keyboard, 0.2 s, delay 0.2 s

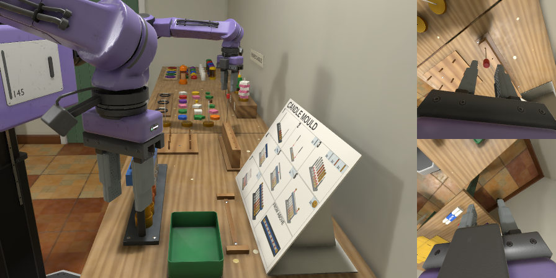R -108 243 413, 0 100 0, 91 0 -41, 42. L 87 277 1309, 0 100 0, 76 0 -65, 34. Base. Camera 498, 1 35 94, 100 -2 0

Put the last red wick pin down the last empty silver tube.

L> f12
